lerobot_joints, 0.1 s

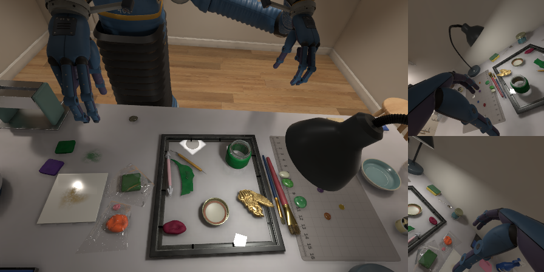R joints 109 15 -82 90 -124 81 -113, 829 136 1064, 18 3 -98, 97 14 18, 92, tips 15 -13 143, 24 94 142, 6 95 142, -8 31 71. L joints 18 76 20 117 67 -85 38, 606 611 1016, 14 -7 -99, -96 -27 -11, 92, tips 15 13 143, 24 -94 142, 6 -95 142, -8 -31 71. Torso joints 236. Camera 1150 332 1358, -63 6 -77, 1 100 7
{"right_j1.pos": 108.6, "right_j2.pos": 15.4, "right_j3.pos": -81.9, "right_j4.pos": 89.7, "right_j5.pos": -123.9, "right_j6.pos": 81.3, "right_j7.pos": -112.7, "right_grip.pos": 79, "right_thumb_x.pos": 15.1, "right_thumb_y.pos": -12.5, "right_thumb_z.pos": 143.0, "right_index_x.pos": 23.9, "right_index_y.pos": 94.5, "right_index_z.pos": 142.3, "right_middle_x.pos": 6.0, "right_middle_y.pos": 94.9, "right_middle_z.pos": 142.1, "right_ring_x.pos": -8.5, "right_ring_y.pos": 31.3, "right_ring_z.pos": 70.9, "left_j1.pos": 18.3, "left_j2.pos": 75.7, "left_j3.pos": 19.5, "left_j4.pos": 117.4, "left_j5.pos": 66.5, "left_j6.pos": -84.6, "left_j7.pos": 37.9, "left_grip.pos": 79, "left_thumb_x.pos": 15.2, "left_thumb_y.pos": 12.6, "left_thumb_z.pos": 143.0, "left_index_x.pos": 23.9, "left_index_y.pos": -94.5, "left_index_z.pos": 142.2, "left_middle_x.pos": 5.9, "left_middle_y.pos": -94.8, "left_middle_z.pos": 142.0, "left_ring_x.pos": -8.5, "left_ring_y.pos": -31.3, "left_ring_z.pos": 70.9, "t1.pos": 236.4}

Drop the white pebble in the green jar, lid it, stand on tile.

{"right_j1.pos": 105.8, "right_j2.pos": 14.0, "right_j3.pos": -84.6, "right_j4.pos": 90.1, "right_j5.pos": -131.7, "right_j6.pos": 72.7, "right_j7.pos": -113.6, "right_grip.pos": 64, "right_thumb_x.pos": 15.2, "right_thumb_y.pos": -1.9, "right_thumb_z.pos": 142.1, "right_index_x.pos": 23.9, "right_index_y.pos": 84.5, "right_index_z.pos": 142.3, "right_middle_x.pos": 6.0, "right_middle_y.pos": 84.4, "right_middle_z.pos": 142.1, "right_ring_x.pos": -8.5, "right_ring_y.pos": 31.3, "right_ring_z.pos": 70.8, "left_j1.pos": 18.9, "left_j2.pos": 73.5, "left_j3.pos": 14.5, "left_j4.pos": 117.0, "left_j5.pos": 56.3, "left_j6.pos": -81.9, "left_j7.pos": 51.2, "left_grip.pos": 64, "left_thumb_x.pos": 15.2, "left_thumb_y.pos": 1.9, "left_thumb_z.pos": 142.1, "left_index_x.pos": 23.9, "left_index_y.pos": -84.5, "left_index_z.pos": 142.2, "left_middle_x.pos": 5.9, "left_middle_y.pos": -84.3, "left_middle_z.pos": 142.0, "left_ring_x.pos": -8.5, "left_ring_y.pos": -31.3, "left_ring_z.pos": 70.8, "t1.pos": 236.5}
